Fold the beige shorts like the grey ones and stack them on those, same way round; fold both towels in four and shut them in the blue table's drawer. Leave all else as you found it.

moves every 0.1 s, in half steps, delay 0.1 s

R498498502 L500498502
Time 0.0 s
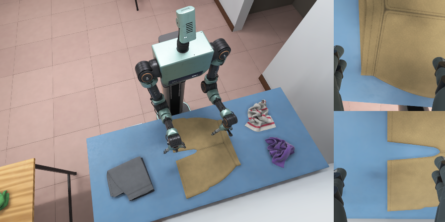C566 R501828322500600500594500533126t500425646i512574647m488574647e479796394 L593844360500600500405500467126t500575645i512426647m488426647e566798435

R498498498500504500500 L502496500500504500500
R493496495500510500500 L506492497500510500500
R488496488498518500500 L511488494500518500500
R484496484498524500500 L517486491500524500500
R488496486500520500500 L521482489500530500500
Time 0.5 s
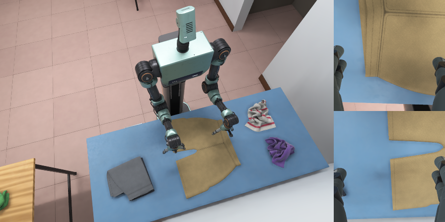C566 R499827320500600500598500522126t500425646i512574647m488574647e476796391 L595843359500600500402500478126t500575645i512426647m488426647e569798433

R493496495500510500500 L523480489500532500500
L519484491500526500500
L510492499
hold
L498498502498500500500
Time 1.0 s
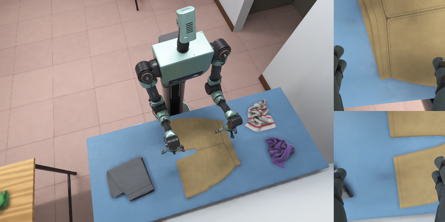C566 R499827319500600500598500518126t500425646i512574647m488574647e475795390 L599840357500600501400500495126t500575645i512426647m488426647e573798431

hold
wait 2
L498498502
L498496502
hold
hold
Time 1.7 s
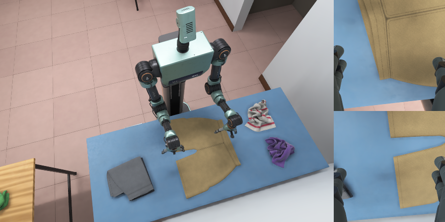C566 R499827319500600500598500518126t500425646i512574647m488574647e475795390 L599840357500600500400500495126t500575645i512426647m488426647e573798431

R498498502500502498500 L500498502500502500500
R495496497500508498500 L504496499500506500500
R491496491498514498500 L507494495500512498500
R486494484498520498500 L513490492500518498500
R479494481500526498500 L517488490500524498500
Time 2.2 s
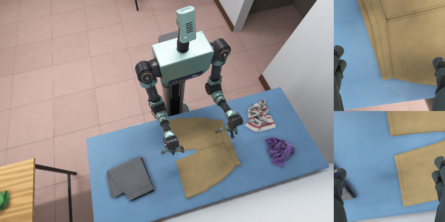C566 R497827317501600499600499509126t500425646i512574647m488574647e473795388 L600839356501600500400501503126t500575645i512426647m488426647e574797430

R476492477500530498500 L520488487498528498500
R474492475497532496500 L522486485498530498500
R476492473497534496500 L522486485498530498500
R474492473497534496500 L522486487500530498500
R476492473497534496500 L522486485500530498500
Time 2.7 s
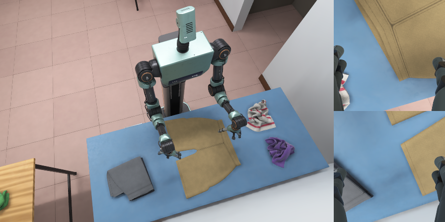C566 R491825310503600497598496480126t500425646i512574647m488574647e465794382 L606836352502600499404502529126t500575645i512426647m488426647e580796426

R476492473497534496500 L522486485498530498500
R476492473497534496500 L522486485498530498500
R474492473497534496500 L522486487498532498500
R474494473497534496500 L522484487498532498500
R476492473497532496500 L522486487498530498500
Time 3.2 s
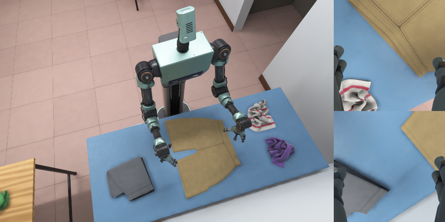C566 R485824302505600494587493451126t500425646i512574647m488574647e457792376 L612833348503600497416504554126t500575645i512426647m488426647e585794423

R476492475497532496500 L522486487500530498500
R476492473497534496500 L524486484500530498500
R476494473499534496500 L522486485498530498500
R476492473500534498500 L522486485498530498500
R476490475498534498500 L522486487498530498500
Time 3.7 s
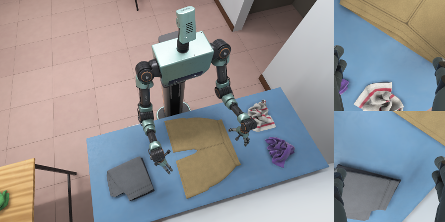C566 R480822295506600492571490430126t500425646i512574647m488574647e453790372 L617830344503600495432506573126t500575645i512426647m488426647e589792420

R476492475497534496500 L522484487498530498500
R476492475497534496500 L522486487498530498500
R476492473497532496500 L522486487499530496500
R478494475497530496500 L522486487499530496500
R478494477498530498500 L520486487498528498500
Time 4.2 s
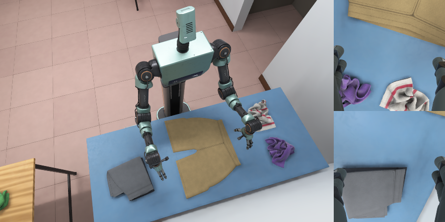C566 R474821288506599489547487412126t500425646i512574647m488574647e449786368 L623827340504600493454508589126t500575645i512426647m488426647e594789417

R483494482498524498500 L517490490498522500500
R488494488498518498500 L511492494500516500500
R493496497
R496496501
hold
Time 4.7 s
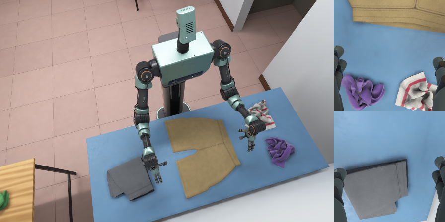C566 R470820284505599487532486406126t500425646i512574647m488574647e447784365 L626825337503600492468508594126t500575645i512426647m488426647e597787414

L500498502
B501500500
B508502504
B521506511
B535511518
L507506495500500500500 B545514522
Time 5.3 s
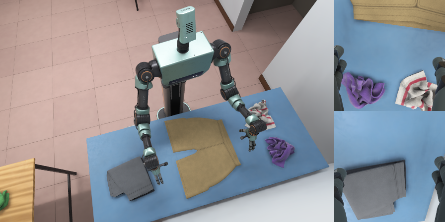C566 R475819280506599486534485407126t500425646i512574647m488574647e454784357 L630824336504600492466509594126t500575645i512426647m488426647e602786410

B549515524
B544513522
B536511518
B520506510
hold
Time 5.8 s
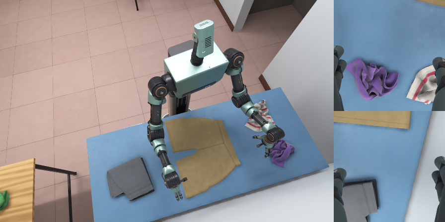C566 R503821258506599488540487410126t500425646i512574647m488574647e471784339 L653826325503600493459508591126t500575645i512426647m488426647e616787401

hold
hold
hold
hold
hold
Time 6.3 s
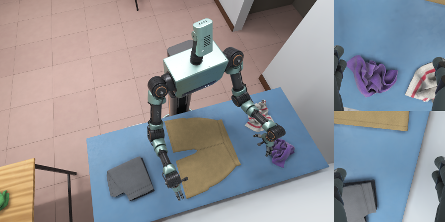C566 R503820259507599487541485410126t500425646i512574647m488574647e472784337 L653825327504600492459509591126t500575645i512426647m488426647e617787400

L502500500
hold
hold
hold
hold
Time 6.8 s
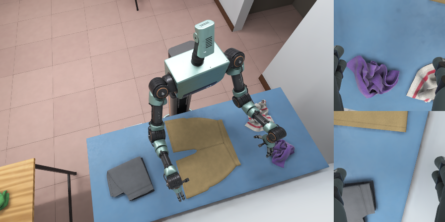C566 R503820258506599487541486410126t500425646i512574647m488574647e472784337 L654825327504600492459509591126t500575645i512426647m488426647e617787400

R502506500e504504497 L502506500e501504496
R502516500e504516497 L500518500e499516496
R500530502e504532497 L498530502e499532496
R498540502e502542498 L498540502e500540498
R499552504e502546502 L498552502e500546498
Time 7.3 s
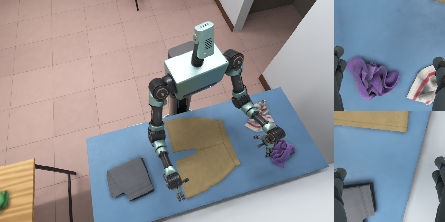C566 R504824258506599487541486410126t500425646i512574647m488574647e472788337 L654829326504600492459508591126t500575645i512426647m488426647e617790400

R498550502e504544501 L500552502e500542498
R500546502e504544499 L500548502e500542498
R500540502e504542497 L500540502e502542498
R500538502e504542497 L500538502e502542498
R498542502e502544498 L501542504e500542498
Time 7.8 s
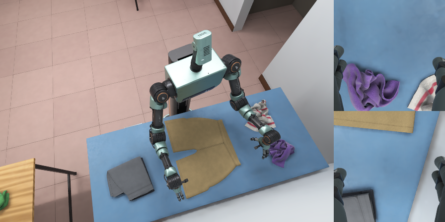C566 R504836258506599487541486410126t500425646i512574647m488574647e472800338 L654842326504600492459508591126t500575645i512426647m488426647e617802400

R498542502e502542498 L500542502e502542498
R498542502e504542497 L498542502e499542496
R500540502e504542497 L498540502e499542496
R500540502e504542497 L498540502e499542496
R500538502e504542497 L500538502e501542496
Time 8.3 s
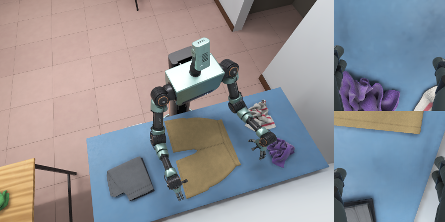C566 R503849258506599487541486410126t500425646i512574647m488574647e472813338 L654854326504600493459508591126t500575645i512426647m488426647e617815400

R500532502e501542496 L500532502e503540495
R500520502e501532496 L500520502e503530495
hold
R498498502
hold
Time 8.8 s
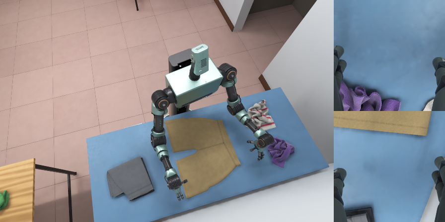C566 R504855258506599487541486410126t500425646i512574647m488574647e472820337 L654860326504600492459508591126t500575645i512426647m488426647e617822400

hold
hold
R504500499t500506500i500494500m500494500 L494500499t500494500i500506500m500506500
R508500499t500512500i500488500m500488500 L489498494500502500500t500488500i500512500m500512500
R514500496502502502500t500511500i500489500m500489500 L482498490t500489500i500512500m500512500
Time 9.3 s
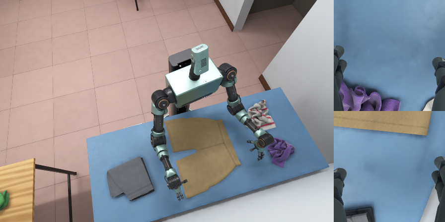C566 R504855258506599487541486410126t500427646i512572647m488572647e473819337 L653860326504600492459509591126t500573646i512428647m488428647e617822400

R518500495t500509499i500490499m500490499 L480498487502502502500t500491500i500511500m500511500
R519502493502504502500t500507500i500489500m500489500 L478498485502504502500t500493500i500511500m500511500
R521502493502504502500t500506500i500489500m500489500 L475498483t500494500i500511500m500511500
R521500493504504501500t500506500i500488500m500488500 L473498484502504500500t500494500i500511500m500511500
R521500495t500507500i500489500m500489500 L473498484t500493500i500511500m500511500
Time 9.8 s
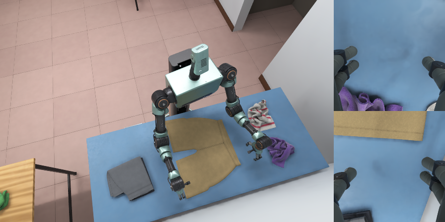C566 R509856256504599490539489408092t500443646i512552647m488552647e480818334 L648860322503600494461507592092t500557646i512449647m488449647e612821395

R521500493502502500500t500507500i500490500m500490500 L473496484502504502500t500493500i500510500m500510500
R521502493502502502500t500508500i500495500m500495500 L473498484t500492500i500504500m500504500
R521502491502504502500t500509500i500497500m500497500 L473496484500504500500t500491500i500503500m500503500
R521502493502504502500t500501500i500499500m500499500 L473498484502504500500t500495500i500500499m500500499
R521500493502504500500t500504500i500493499m500493499 L473498484502504502500t500496499i500507499m500507499
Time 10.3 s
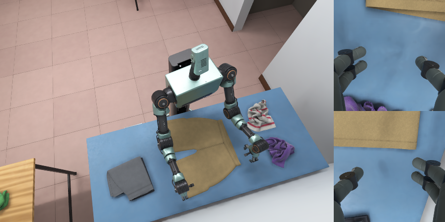C566 R514857254503600492537492407071t500453646i512541647m488541647e485815332 L642860318502600495464505593072t500547646i512458647m488458647e608820391

R519500493502502502500t500501500i500499500m500499500 L475498483502504502500t500500499i500501500m500501500
R521502493504502501500t500504500 L475496483t500496499i500503500m500503500
R523502495504502501500t500504499i500498500m500498500 L473496484500504500500t500497500i500498500m500498500
R521500493502504502500t500513498i500491499m500491499 L473498484502504500500i500499500m500499500
R521500493t500501500i500501500m500501500 L473498484502504502500
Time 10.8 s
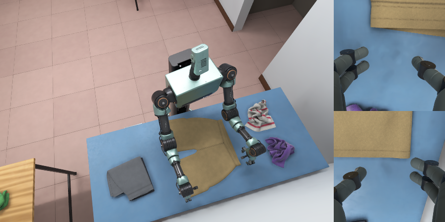C566 R519858252502600495534495406064t500457646i512539647m488539647e491812329 L635859313502600497467504594063t500542645i512461646m488461646e604818386

R521500493502504500500 L473496484
R521502493504504501500 L473496484500504502500
R521502493t500498500 L473498484502504500500
R521500493502502502500 L473498484502504500500
R517500493i500501500m500501500 L476498485
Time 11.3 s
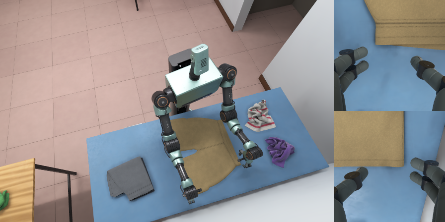C566 R525858249501600498532498405063t500459646i512539647m488539647e497806325 L628859308501600499470502595063t500541645i512461646m488461646e600815382

R518498495502504500500 L478496487500502502500
R516500498 L482496490502502502500
R512500498502502500500 L487498494
L493498497500502500500
hold
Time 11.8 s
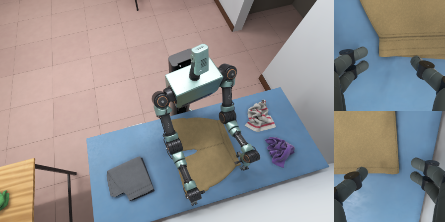C566 R529859248500600500529500404064t500459645i512540647m488540647e501801322 L623859304500600500472500596063t500541645i512461646m488461646e597812378

hold
hold
R498502502 L498504502
R498506502 L498508502
R496512501 L500514502
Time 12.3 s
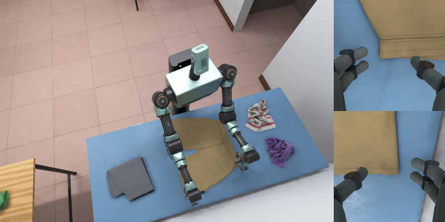C566 R529860248500600500529500404064t500459645i512540647m488540647e501801322 L623860304500600500473500596063t500541645i512461646m488461646e597813379

R494516503 L501516504
R492518503 L501518504
R494520503 L500520502
R496520503 L500522502
R497522505 L500522502
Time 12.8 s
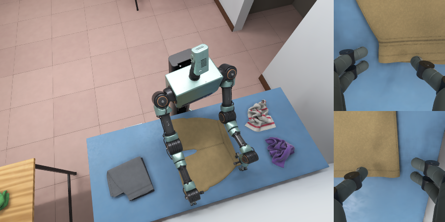C566 R528866247500600500529500404064t500459645i512540647m488540647e500801322 L623865304500600500473500596063t500541645i512461646m488461646e597813379

R497520505 L501522504
R497522505 L499522504
R500520502 L498520502
R500518502 L500518502
R501512504 L500514502
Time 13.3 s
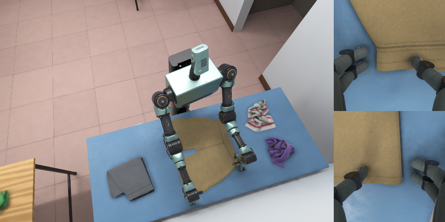C566 R527871247500600500529500404064t500459645i512540647m488540647e500801322 L623871304500600500472500596063t500541645i512461646m488461646e597813380

R501508504 L500510502
R501510504 L501512504
L500510502
hold
Lt500501501
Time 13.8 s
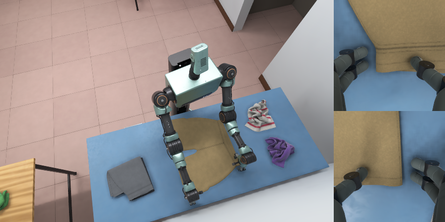C566 R527872247500600500529500404064t500459645i512540647m488540647e501799321 L623872304500600501472499596063t500541645i512461646m488461646e598813379

Rt500505500i500496500m500496500 Lt500496501i500504500m500504500
R499506506i500495500m500495500 L501508504t500495500i500505500m500505500
R497506508 L499506508t500495500i500505500m500505500
R497504508t500505500i500495500m500495500 L499506508t500495500i500505500m500505500
R497504510t500505500i500495500m500495500 L499506508t500495500i500505500m500505500
Rt500505501i500495500m500495500 L499506508t500495500i500505500m500505500
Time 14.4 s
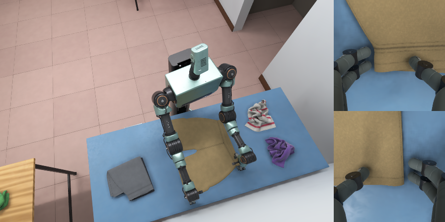C566 R527872248500600500529500404056t500462645i512535647m488535647e500801322 L623871305500600501472499596055t500538645i512466646m488466646e597813380

R497504510t500505501i500495500m500495500 L499506510i500505500m500505500
R497506510i500495500m500495500 L499506508t500496501i500505500m500505500
R497506510t500505500i500495500m500495500 L499506508t500496501i500505500m500505500
R499506508t500505500i500495500m500495500 L499506508t500496501i500505500m500505500
R497506508t500505500i500495500m500495500 L499506508t500496500i500505500m500505500
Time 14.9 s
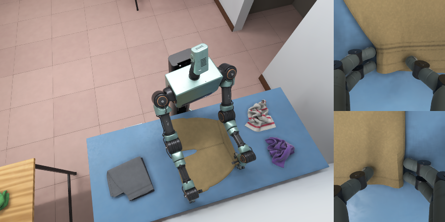C566 R527871250500600500529500404043t500468645i512528647m488528647e499804324 L622871306500600500472499596043t500532645i512473646m488473646e597815381

R497506508t500505500i500495500m500495500 L499508508t500496500i500505500m500505500
R497506508t500505500i500495500m500495500 L499508510t500496500i500505500m500505500
R497506508t500504500i500495500m500495500 L497506510t500496500i500505500m500505500
R497506508t500504500i500495500m500495500 L499506510t500496501i500505500m500505500
R497506508t500504500i500495500m500495500 L499506508t500497501i500505500m500505500
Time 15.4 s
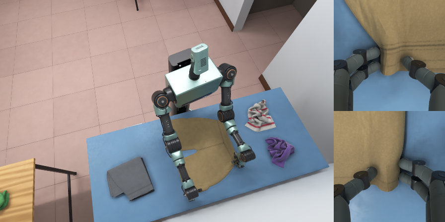C566 R526871251500600500529500404029t500474645i512521647m488521647e498806326 L622871308500600500472500596029t500526645i512480647m488480647e596817383

R497506508t500504501i500494500m500495500 L499506508t500497501i500505500m500505500
R497506508t500504501i500494500m500495500 L499508508t500496501i500506500m500505500
R497506508t500504501i500494500m500495500 L499508510t500496501i500506500m500505500
R497508508t500505500i500494500m500495500 L499508510t500496501i500506500m500505500
R497508508t500505500i500494500m500494500 L499508508t500496500i500506499m500505500
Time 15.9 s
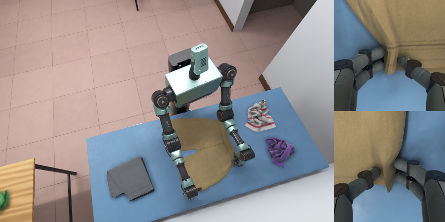C566 R526871253500600500529500404016t500480645i512513647m488514647e498808327 L621871309500600500472500596016t500520645i512486647m488487647e595818384

R497506508t500505500i500493499m500494499 L499508508t500496500i500507499m500505500
R497506508t500504500i500493499m500494499 L499508508t500496501m500506500
R497506508t500504500i500494499m500495500 L499508508t500496501i500506500m500506500
R497508508t500504500i500495500m500495500 L499508508t500501501i500506500m500506500
Rt500504500i500495500m500495500 Lt500502500i500507499m500508499
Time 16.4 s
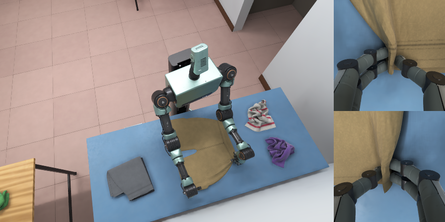C566 R525871254501600500529500404003t500486645i512506647m488507647e497810329 L621871311500600500472500596005t500515646i512492648m488492648e594819385

Rt500499500i500494499m500494499 Lt500499499i500503498m500504498
R499508504500500502500t500506498i500493497m500494497 Lt500488496i500510495m500511495
Rt500517492i500486492m500486493 L499508506t500478490i500517491m500518490
Rt500527486i500479488m500480489 Lt500471485i500523487m500523486
Rt500528484i500477487m500479488
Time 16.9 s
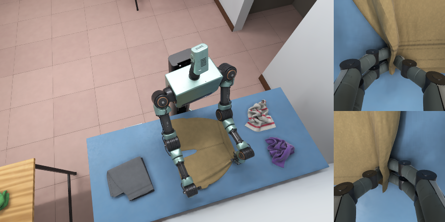C566 R525871255500600500529500404000t500486645i512504647m488503646e497810329 L621871311500600500472500596002t500514645i512494647m488495647e594819386

Lm500522487
hold
Rt500526486i500479488
hold
R498504502
R497496505498500500500 L501502504
R497488508496500499500 L501494506498500502500
R496474513494500499500 L499486508494500503500
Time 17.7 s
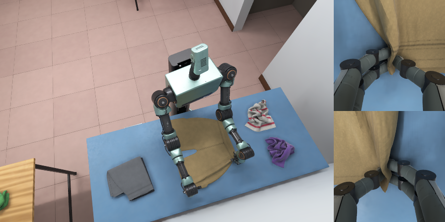C566 R525871255500600499529499404000t500489644i512502646m488502646e497811329 L621871311500600500472500596000t500512644i512495647m488496647e594819386

R496462517493500497500 L499478510492500503500
R495454519492500497500 L498474512493500505500t500474486
R495454521490500497500 L498474512495500505500
R495456523490500497500 L499476510495500505500
R496458525489500495500 L499478510492498503500
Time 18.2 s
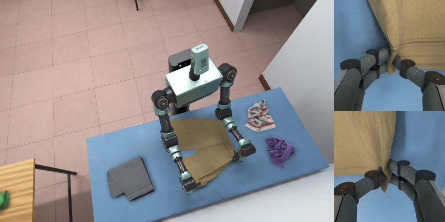C566 R524861259503600492529491405000t500490644i512502646m488502646e494817335 L620866313496600494472504596000t500512644i512495647m488496647e593821389

R494460525489498495500 L499480510492496503500
R492458527488498498500 L498480512492496503500
R490458530488500498500 L498482512492498503500
R492460529489500495500 L498482512492498503500
R492462531489498495500 L498484512492498503500
